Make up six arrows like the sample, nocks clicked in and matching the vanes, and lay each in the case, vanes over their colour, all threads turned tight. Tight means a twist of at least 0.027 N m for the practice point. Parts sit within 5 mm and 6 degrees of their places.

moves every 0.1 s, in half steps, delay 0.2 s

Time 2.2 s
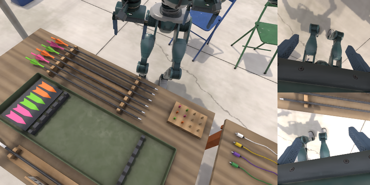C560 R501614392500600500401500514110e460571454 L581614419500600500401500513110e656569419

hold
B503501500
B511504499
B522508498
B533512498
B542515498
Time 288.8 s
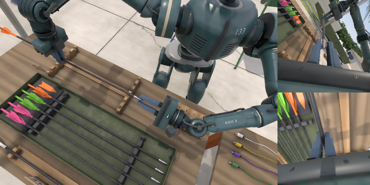C560 R432625361500600500547500588007e466572428 L512622318412500547528421554015e632605309

L500500500593500449485
L500500500558500469500
L500500500519500489500
L500500500
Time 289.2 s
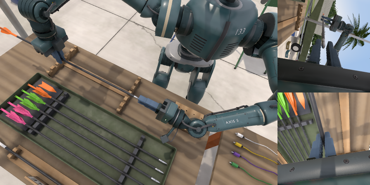C560 R432625361500600500547500588007e466572428 L512622319411500546490402481010e631598309

hold
hold
L500500500457500525500
L500500500412500548500
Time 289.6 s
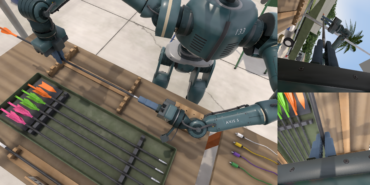C560 R432625361500600500547500588007e466572428 L512622319411500546485405472007e630597309

L500500500397500554500
L500500500399500554500e508526501
L500500500399500554500
L500500500397500554500
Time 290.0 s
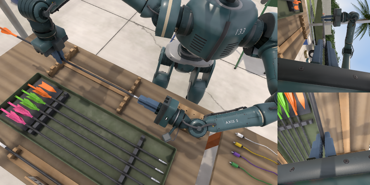C560 R432625361500600500547500588007e466572428 L512622319411500547518408534007e632602309

L500500500397500556500
L500500500397500556500
L500500500399500554500
L500500500399500556500
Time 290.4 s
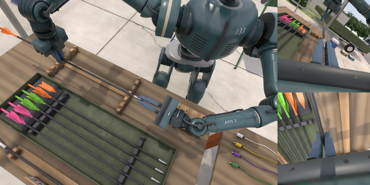C560 R432625361500600500547500588007e466572428 L512622319412500547545473585007e633609309

L500500500397500556500
L500500500397498556500
L498498500397498556500
L498500500397500556500
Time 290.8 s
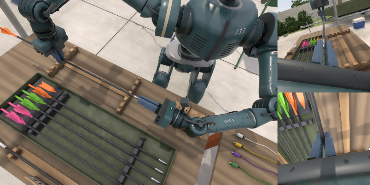C560 R432625361500600500547500588007e466572428 L512622319412500547538558572007e634617311

L500500500397500556500
L500500500399500556500
L500500500397498556500
L500500500397498556500
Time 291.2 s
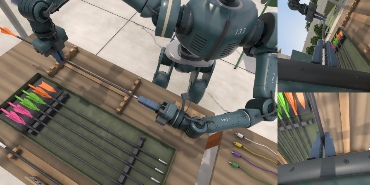C560 R432625361500600500547500588007e466572428 L512622319412500547503600505007e633625314

L500500500399500556500
L498500500399500554500
L498500500397500556500
L500498500397500556500
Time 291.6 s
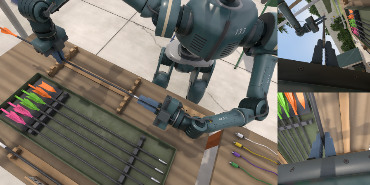C560 R432625361500600500547500588007e466572428 L512622319412500547465567434007e631632317

L500500500397500556500
L500500502397500556500
L498500500397500556500
L498498500397500556500
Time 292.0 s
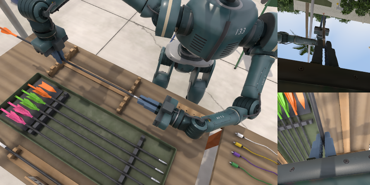C560 R432625361500600500547500588007e466572428 L512622319412500547454483413007e628637321

L500500500397500556500
L500500500399500556500
L500500500397500556500
L498500500405500553510
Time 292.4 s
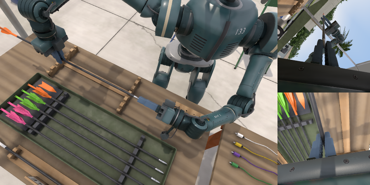C560 R432625361500600500547500588007e466572428 L512622319412500547477413457007e626641325

L498500500442500531508
L500498500481498511500
hold
L500500500500500500500
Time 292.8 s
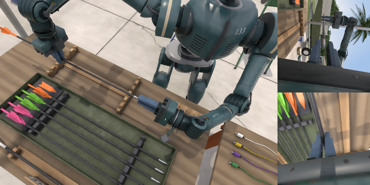C560 R432626361500600500547500588007e466572428 L512622319412500547506401511015e624643327

hold
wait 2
L500500500545500477500
L500500500588500452500
L502500500601500444500e515484481
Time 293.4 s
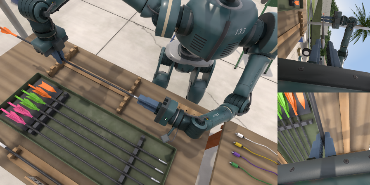C560 R432625361500600500547500588007e466572428 L512622319411500546506401511015e624643327

L500500500603500446500
L500500500603500446500
L500500500603500446500
L502500500603500444500
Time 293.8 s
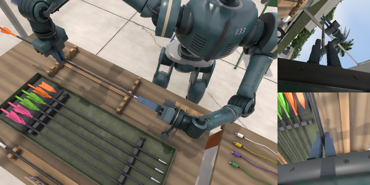C560 R432625361500600500547500588007e466572428 L512622319411500546470423444015e626641324

L502500500603500446500
L500500500603500446500
L500500500603500444500
L500500500603500444500e513470480
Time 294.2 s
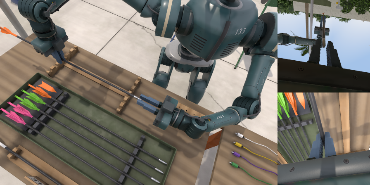C560 R432625361500600500547500588007e466572428 L512622319411500546454502411015e629637321

L500500502603500446500
L500500498603500446500
L500500500603500446500
L500500500603500444500
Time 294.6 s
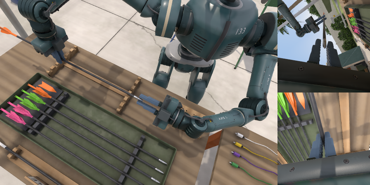C560 R432625361500600500547500588007e466572428 L512622319411500546472579446015e631631317

L500500500603500444500
L500500500603500446500
L500500500603500446500
L500500500601502446500
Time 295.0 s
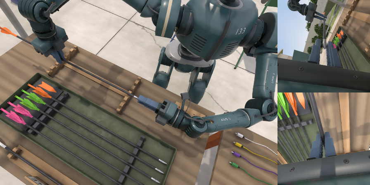C560 R432625361500600500547500588007e466572428 L512622319411500546512597522015e633625314

L500500500601502446500
L500500500603500444500
L500500500601500444500
L500500502603500444500
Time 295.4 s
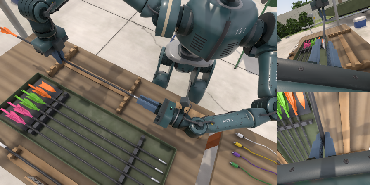C560 R432625361500600500547500588007e466572428 L512622319412500547542541581015e633618311

L500500500601500446500
L500500500603500446500
L500500500603500446500
L500500502601502446500
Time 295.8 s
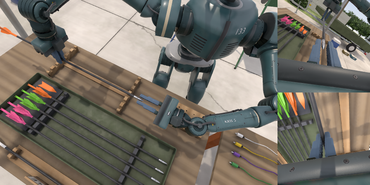C560 R432625361500600500547500588007e466572428 L512622319411500546541455579015e633610309

L500500502603502446500
L500498500603500446500
L500500500595500447485e486454500
L500500500558500469500
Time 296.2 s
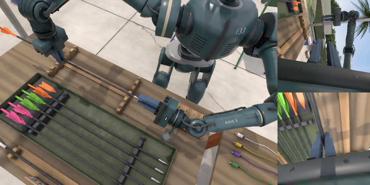C560 R432625361500600500547500588007e466572428 L512622319412500547510402518015e632602309

L500500500519500491500
hold
hold
hold
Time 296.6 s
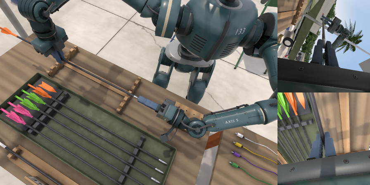C560 R432625361500600500547500588007e466572428 L512622319411500546486405472007e630596309

L500498500455500523500
L500498500412500548500
L500500500399500556500
L500500498397500556500
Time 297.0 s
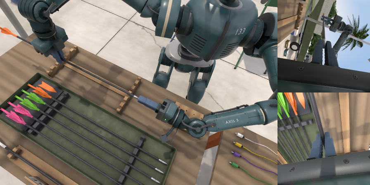C560 R432625361500600499547500588007e466572428 L512622319412500547497400496007e630597309

L500500500397500554500
L500500500397500556500
L500500500399500556500
L500500500397500556500
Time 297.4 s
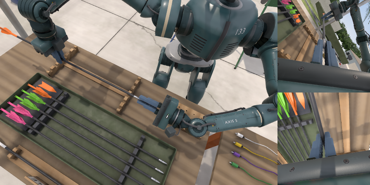C560 R432625361500600500547500588007e466572428 L512622319412500547535433566007e632605309

L500500500397500556500
L500500500399500554500
L500500500397498556500
L500500500399500556500
